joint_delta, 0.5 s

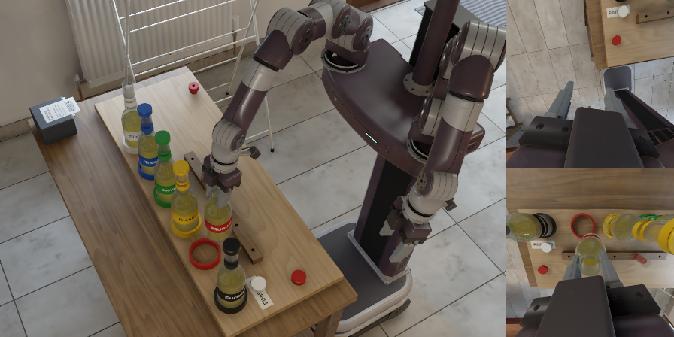R joints -19 50 12 75 -5 34 13, 556 -27 241, 15 0 -99, 18 -98 3, 37. L joints 41 -5 35 119 24 27 -82, 305 346 336, 19 -8 -98, -35 -94 1, 60. Torso joints 870. Base. Camera 986 795 1478, -35 -53 -77, -86 51 4

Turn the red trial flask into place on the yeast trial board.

R503622437340544584416490 L502498501501501500497500 B500500500
